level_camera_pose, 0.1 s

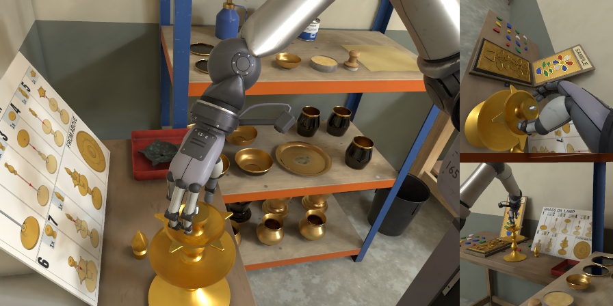R -8 366 353, 0 100 0, -47 0 -89, 52, tips 13 7 104, 20 72 105, 5 71 105, -9 34 54. Base. Camera 578, 6 60 80, 99 -10 0
R498592338500600500453500411052t500500500i500500500m500500500r500500500 B500500500

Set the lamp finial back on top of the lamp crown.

R497585339499600500453499411044t500508499i499496500m500497500
